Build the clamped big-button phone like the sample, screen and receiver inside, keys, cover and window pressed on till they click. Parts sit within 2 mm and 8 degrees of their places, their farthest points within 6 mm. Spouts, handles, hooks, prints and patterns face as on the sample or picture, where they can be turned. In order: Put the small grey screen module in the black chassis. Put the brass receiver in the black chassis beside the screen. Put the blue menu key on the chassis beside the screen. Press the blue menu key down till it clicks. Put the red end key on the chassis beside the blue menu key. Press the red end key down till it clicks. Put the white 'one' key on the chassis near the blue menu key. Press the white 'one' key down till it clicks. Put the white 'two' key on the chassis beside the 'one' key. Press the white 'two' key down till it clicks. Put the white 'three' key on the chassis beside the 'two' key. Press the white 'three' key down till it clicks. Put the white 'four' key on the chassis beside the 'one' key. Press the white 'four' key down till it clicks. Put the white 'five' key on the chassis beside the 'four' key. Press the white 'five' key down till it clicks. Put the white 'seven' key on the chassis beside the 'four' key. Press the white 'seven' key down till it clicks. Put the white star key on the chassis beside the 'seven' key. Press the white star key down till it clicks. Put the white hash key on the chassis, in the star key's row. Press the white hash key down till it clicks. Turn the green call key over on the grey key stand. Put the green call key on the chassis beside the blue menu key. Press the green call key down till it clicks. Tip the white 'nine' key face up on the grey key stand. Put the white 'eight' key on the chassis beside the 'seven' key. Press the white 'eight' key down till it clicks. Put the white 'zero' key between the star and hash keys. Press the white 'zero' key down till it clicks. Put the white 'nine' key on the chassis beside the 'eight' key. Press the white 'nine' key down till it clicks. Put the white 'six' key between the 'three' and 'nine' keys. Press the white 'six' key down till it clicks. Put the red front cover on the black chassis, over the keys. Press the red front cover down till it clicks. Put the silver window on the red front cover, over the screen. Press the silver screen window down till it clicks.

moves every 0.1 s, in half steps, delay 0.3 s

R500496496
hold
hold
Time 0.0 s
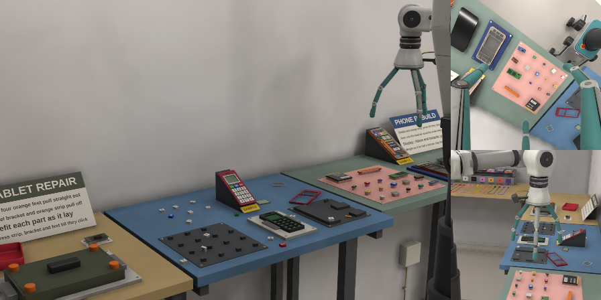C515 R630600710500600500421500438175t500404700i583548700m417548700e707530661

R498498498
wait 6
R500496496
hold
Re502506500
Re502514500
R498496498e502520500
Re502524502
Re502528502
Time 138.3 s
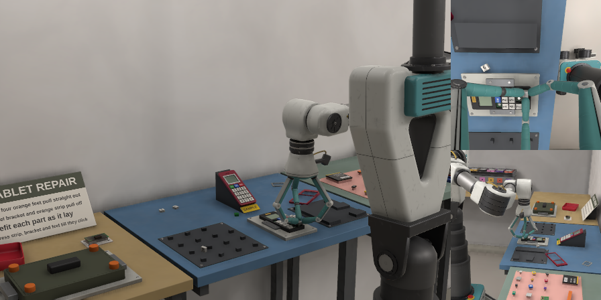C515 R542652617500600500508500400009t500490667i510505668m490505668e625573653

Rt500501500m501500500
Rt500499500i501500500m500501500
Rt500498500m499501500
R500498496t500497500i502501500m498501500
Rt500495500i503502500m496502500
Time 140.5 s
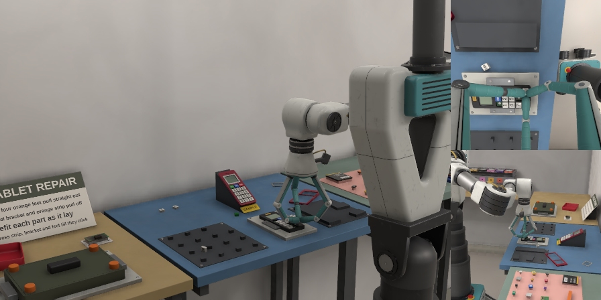C515 R542651616500600500508500400000t500494668i505503669m494503668e625573653

R500510496t500504497i495497496m504498497
R500506498t500504498i495497497
R500502500500502500500
R500502500500504500500
R500502502500506500500
R500500502500508500500t500510493i487492491m512493492
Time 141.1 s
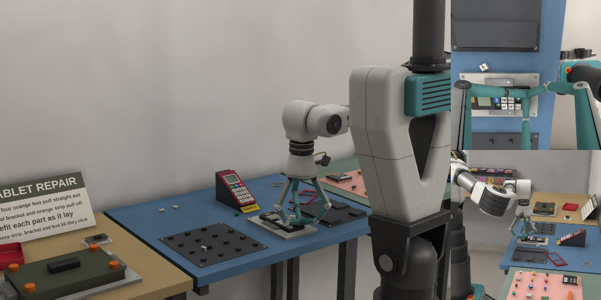C515 R542652616500600500508500400000t500495667i505503668m495503668e625573653

R500500502t500517488i479487484m521488485
Rt500521484i474485479m525485480
R500494500i475485480
R500488498t500520486
R500486496t500512490i483490487m516490487
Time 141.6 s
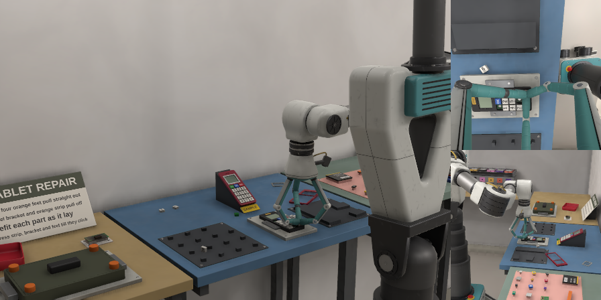C515 R542652617500600500504500400000t500497666i504503667m496503667e626574653

Rt500498497i498499496m502499496
Rt500487501i510505500m491505500
R498496496t500487502i511507501m489506501
Rm491506503
hold
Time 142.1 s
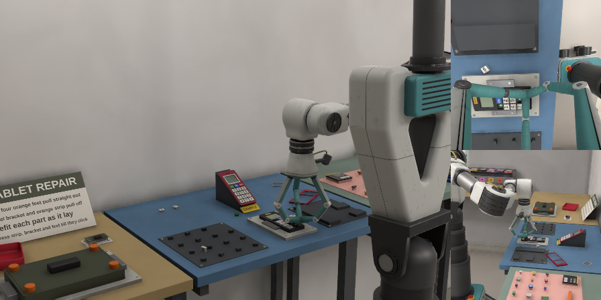C515 R542651617500600500504500400000t500495665i504502666m496502666e626573653

Rm499501501
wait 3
Rt500502501i498499501m502498500
R500500496t500505501i496498501m504497500
Rt500505500i496497500m504497500
R501500494t500506500i496497500m505498500
Rt500506500i496497500m505498500
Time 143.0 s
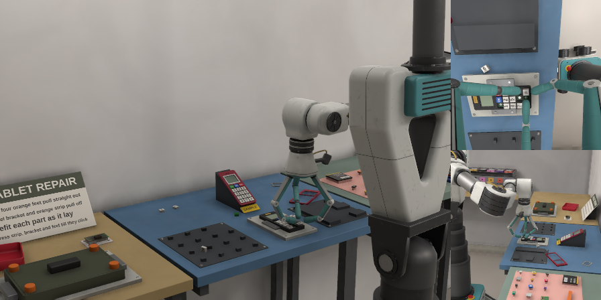C515 R542651617500600500504500400020t500484668i514508668m486508668e625573653

Rt500505500i496498500m505498500
R498500498t500506500i495498500m504497500
R498510498t500505500i495498500m504497500
R498522498i496497500m504497500
R500532498t500503498i498498498m503498498
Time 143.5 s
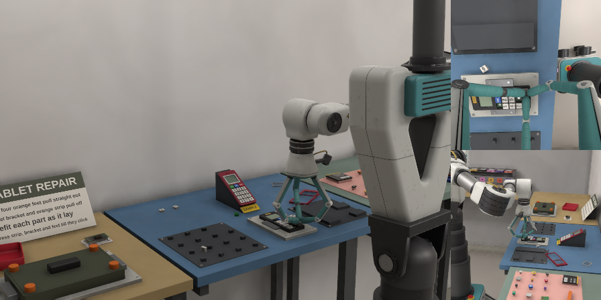C515 R542651616500600500504500400004t500492668i508504668m493504668e625573653

R500536496t500506496i493495495m508495495
R500534496500500498500t500513491i484490488m516490488
Rt500519487i476485483m524485483
Rt500519488i475485483m525485483
Ri476485485m524485485
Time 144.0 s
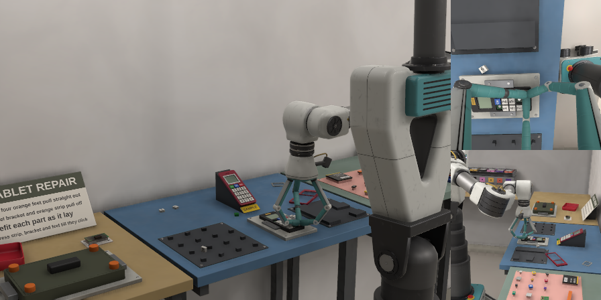C515 R542653617499600500504500400000t500497665i506504666m495504666e626574653

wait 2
R501502494
R498482496i477485486m523485486
R487472505500494498500t500511494i484490491m516490491e493476507
R468468519500486500500t500497499i498499498m501498498
R437474543500472500500t500487503i509505502m491505502
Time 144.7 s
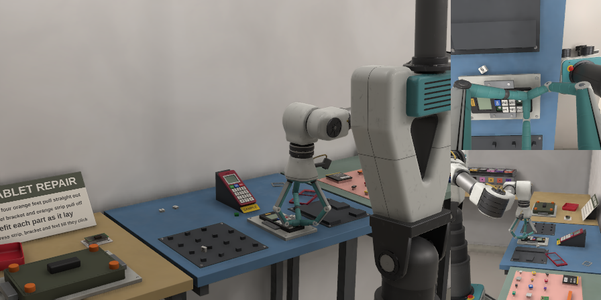C515 R541654617499600500504500400000t500498663i505504664m496504664e625575653

R406486566500460500500t500487503i510506502m489506502
R384494586500450500500t500490503
R373496593502444500500i504502501
R371502594502442500500
R375508591502444500500
